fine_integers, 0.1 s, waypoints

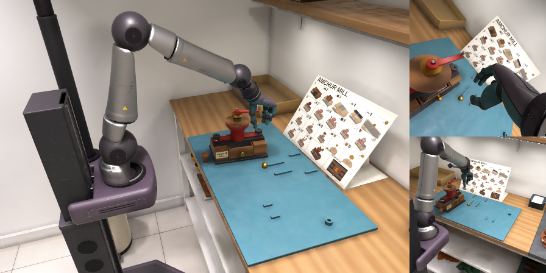R 564 53 199, 0 -2 -100, 94 33 -1, 34, tips 14 23 124, 24 71 125, 6 71 125, -10 40 66, -21 39 60. Base. Camera 113 -862 748, 22 83 -51, 96 -28 -5
56436,5317,19863,18107,25527,-235,3365,1440,2281,12404,2367,7148,12517,613,7144,12516,-962,4046,6587,-2098,3873,5972,0,0,0

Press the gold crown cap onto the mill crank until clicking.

57621,3288,17761,11175,29267,54,3390,1451,2259,12406,2421,7173,12538,613,7129,12465,-968,4051,6507,-2071,3875,5979,4,-5,-6
